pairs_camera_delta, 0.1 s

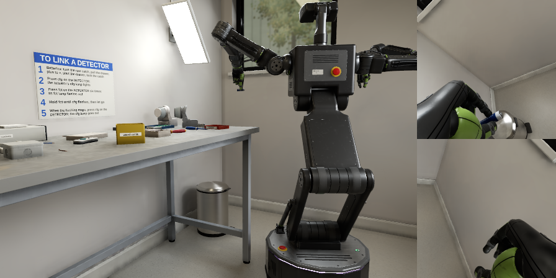R 949 -328 1799, 1 99 12, -10 -11 99, 13, tips 15 27 124, 15 67 125, 6 43 75, -10 40 67, -22 39 59. L 209 -326 1884, 2 99 11, -23 11 -97, 1, tips 16 -36 124, 16 -59 125, 7 -45 63, -10 -42 56, -22 -42 51. Base. Camera 988, -1 -99 -12

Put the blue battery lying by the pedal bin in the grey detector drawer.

R: position x=+1 y=+1 z=+1 rotation rx=-0.1 ry=+0.0 rz=+0.1 grip=+1 thumb thumb_x=+0 thumb_y=+0 thumb_z=+0 index index_x=+0 index_y=+1 index_z=+0 middle middle_x=+0 middle_y=+0 middle_z=+0 ring ring_x=+0 ring_y=+0 ring_z=+0 little little_x=+0 little_y=+0 little_z=+0 | L: position x=+1 y=+0 z=+1 rotation rx=+0.0 ry=+0.0 rz=+0.1 grip=-1 thumb thumb_x=+1 thumb_y=-16 thumb_z=-6 index index_x=+2 index_y=+16 index_z=-6 middle middle_x=+0 middle_y=+0 middle_z=+0 ring ring_x=+0 ring_y=+0 ring_z=+0 little little_x=+1 little_y=+1 little_z=+0 | base forward=-14 left=+45 turn_left=+2.6
